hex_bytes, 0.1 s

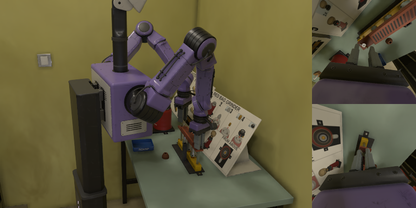R 204 682 1247, 0 100 0, -76 0 -66, 12. L 147 650 1476, 0 100 0, -56 0 -83, 30. Base. Camera 814, 1 36 93, 100 -1 0

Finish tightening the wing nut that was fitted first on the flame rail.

800800800800800800FF7800800800800800800AD7800800800
